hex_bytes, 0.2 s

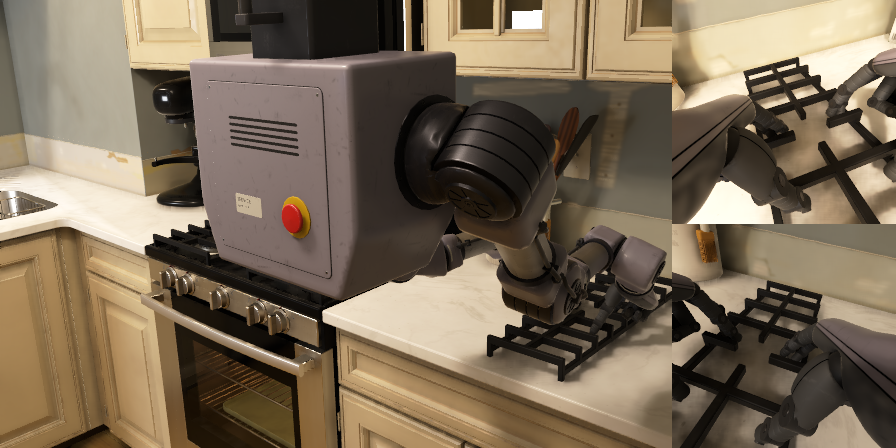R 505 614 1346, -31 90 31, 71 0 70, 86, tips 15 -4 124, 25 97 126, 5 97 125, -11 40 66, -27 37 59. L 433 614 1418, 31 90 -31, -71 0 -70, 79, tips 15 -2 126, 25 -96 127, 5 -95 125, -11 -40 66, -27 -38 59. Base. Camera 651, -1 28 96, 100 5 0

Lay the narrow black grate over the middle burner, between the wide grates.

7FE7FD8068008008001BA8008008008008008008008008008008008008008008007FD8028068008008001E380685D7EC7FC7FD7EF8007E48008008008007FF800810800800800
